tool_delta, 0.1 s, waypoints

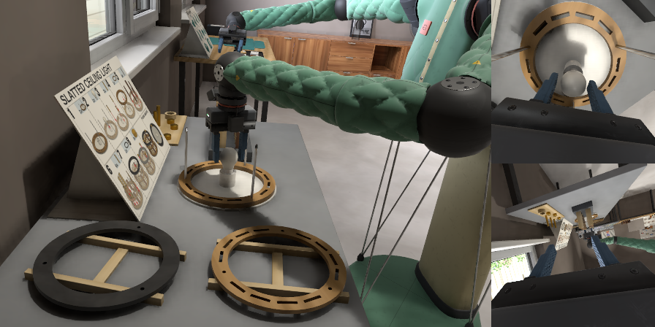R -42 286 1740, -8 42 -90, 100 -1 -9, 66. L -10 414 971, 1 100 0, 93 -1 37, 56. Camera 1259, 3 41 91, 100 -8 0

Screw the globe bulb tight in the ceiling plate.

R500500500500500500500 L500500500500500500483
